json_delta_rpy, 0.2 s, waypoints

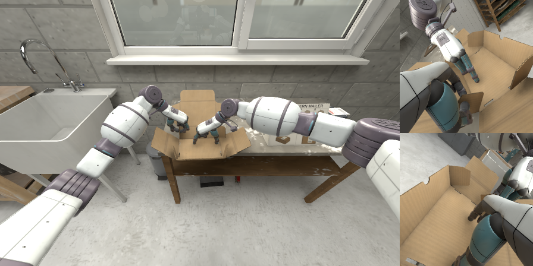R 768 -32 791, 9 -1 -100, 0 100 -1, 70, tips 22 -2 154, 23 122 155, 8 54 91. L 808 113 831, 11 0 -99, 0 100 1, 0, tips 24 -45 133, 28 -64 136, 9 -56 78. Base. Head 0 43. Camera 227 1 1361, 73 0 -68, 0 -100 0

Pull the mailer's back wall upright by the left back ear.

{"right": {"position": {"x": 0.0, "y": -4.0, "z": -12.0}, "rotation": {"roll": 0.0, "pitch": -2.5, "yaw": 0.0}, "thumb": {"thumb_x": -0.3, "thumb_y": -0.8, "thumb_z": -0.2}, "index": {"index_x": -1.0, "index_y": -1.9, "index_z": 0.3}, "middle": {"middle_x": 0.0, "middle_y": 0.0, "middle_z": -0.3}}, "left": {"position": {"x": -16.0, "y": -4.0, "z": -10.0}, "rotation": {"roll": -0.2, "pitch": 0.6, "yaw": 0.0}, "thumb": {"thumb_x": 2.4, "thumb_y": -14.5, "thumb_z": -7.0}, "index": {"index_x": 2.3, "index_y": 13.3, "index_z": -9.0}, "middle": {"middle_x": 0.0, "middle_y": 0.0, "middle_z": -0.1}}, "base": {"forward": 0.0, "left": 0.1, "turn_left": 0.0}}
